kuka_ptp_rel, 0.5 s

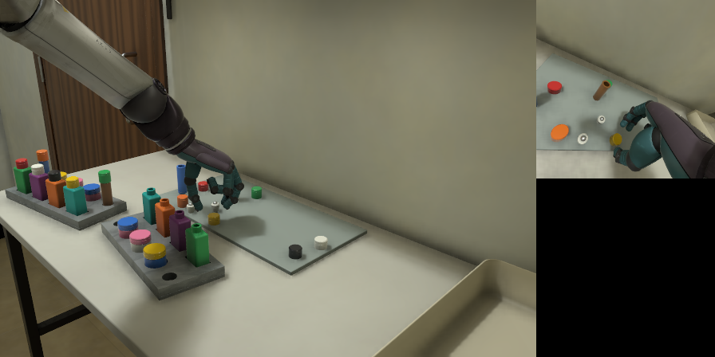R joints -19 27 -7 101 -43 30 75, 590 56 52, 0 0 -100, 88 -47 0, 37, tips 15 21 124, 23 73 126, 7 73 125, -10 40 66, -21 39 60. Torso joints 632. Base. Camera 32 -572 430, 70 61 -37, 66 -75 1

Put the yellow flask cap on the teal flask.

PTP_REL {A1 -0.04, A2 0.28, A3 -0.10, A4 -0.05, A5 -0.14, A6 -0.21, A7 0.21}
